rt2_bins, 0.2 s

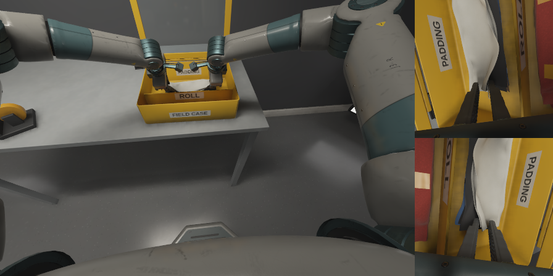R 784 -96 907, 53 -1 -85, 85 -1 53, 20. L 788 120 907, 53 -1 -85, -85 1 -53, 21. Base. Head -6 54. Camera 130 -7 1386, 58 -6 -82, -10 -100 0

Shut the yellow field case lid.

0 119 128 134 128 128 128 210 119 128 134 128 128 128 210 128 128 128 128 128
